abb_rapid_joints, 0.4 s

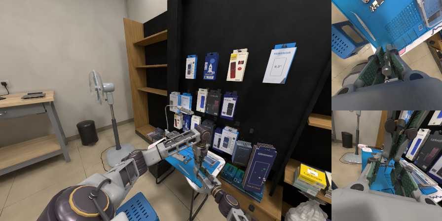R joints 38 -11 -56 49 134 -21 70, 627 330 80, 38 92 -4, 93 -38 0, 34. L joints 47 42 -37 86 55 -105 92, 631 341 125, 1 1 -100, 93 -38 1, 9. Torso joints 44. Camera 89 71 691, 64 69 -34, 73 -68 0
T_ROB_R: MoveAbsJ [38.4,-10.6,-56.0,49.1,134.2,-20.6,69.7], vmax, fine, tool0;
T_ROB_R: g_MoveTo 34.3;
T_ROB_L: MoveAbsJ [47.1,41.7,-37.4,86.0,55.4,-105.1,92.3], vmax, fine, tool0;
T_ROB_L: g_MoveTo 8.8;
Set_torso [44.4];

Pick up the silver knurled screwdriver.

T_ROB_R: MoveAbsJ [38.2,-10.7,-55.7,48.8,134.2,-20.8,69.4], vmax, fine, tool0;
T_ROB_L: MoveAbsJ [51.5,46.4,-43.1,81.1,61.3,-100.8,74.1], vmax, fine, tool0;
T_ROB_L: g_MoveTo 0.5;
Set_torso [46.0];
